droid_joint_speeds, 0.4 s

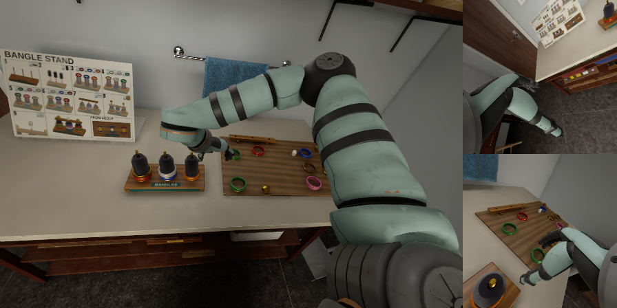R joints 118 63 -111 108 -136 123 -43, 517 -292 136, 26 -11 -96, -34 -94 1, 69, tips 13 -1 105, 17 80 105, 4 80 106. L joints -24 84 79 131 134 -112 69, 337 401 305, 0 0 -100, -100 0 0, 81, tips 13 10 103, 18 -89 104, 3 -90 105. Torso joints 160. Base. Head -37 31. Camera 189 -53 520, 55 -51 -66, -58 -80 14

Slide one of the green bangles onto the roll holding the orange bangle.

[-0.42, 0.25, -0.01, 0.09, 0.00, -0.08, 0.53, 0.14, 0.000, 0.000, 0.000, 0.000, 0.000, 0.000, 0.000, 0.000, 0.000, 0.00, 0.00, 0.00, 0.00, 0.00, 0.00, 0.00, 0.00, 0.000, 0.000, 0.000, 0.000, 0.000, 0.000, 0.000, 0.000, 0.000, 0.000, 0.000, 0.000, 0.000, 0.00, 0.00]
